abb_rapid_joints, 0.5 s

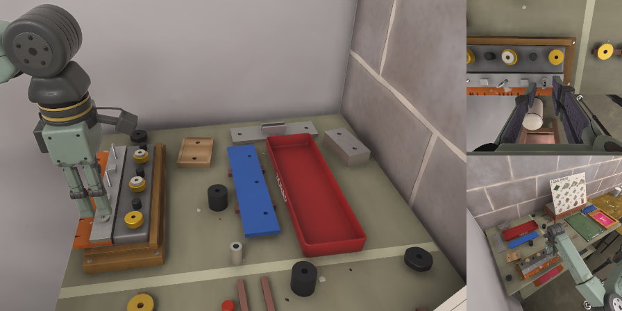R joints -51 103 74 109 72 100 -6, 672 -41 95, 0 0 -100, -81 -58 0, 29. Torso joints 618. Base. Camera 391 -441 484, 71 39 -59, 47 -88 -3
MoveAbsJ [-51.4,103.0,74.4,108.8,72.3,99.8,-6.5], vmax, fine, tool0;
g_MoveTo 28.8;
Set_torso [618.1];
Set_base [0.0,0.0,0.0];

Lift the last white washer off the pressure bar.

MoveAbsJ [-51.4,101.9,76.0,109.8,73.8,98.6,-6.9], vmax, fine, tool0;
Set_base [-0.2,0.1,0.0];
